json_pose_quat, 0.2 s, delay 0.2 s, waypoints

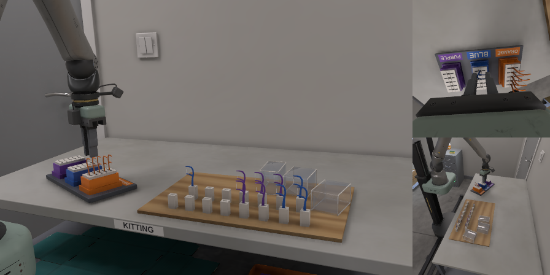R 476 71 88, -2 0 -100, -42 -91 1, 19. Base. Camera -343 -639 359, 88 41 -23, 41 -91 -5
{"arm": {"position": [0.476, 0.071, 0.088], "rotation": [0.004, 0.977, -0.213, -0.009], "gripper": 0.019}, "base": [0.000, 0.000, 0.000]}

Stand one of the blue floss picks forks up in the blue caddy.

{"arm": {"position": [0.476, 0.071, 0.089], "gripper": 0.031}}
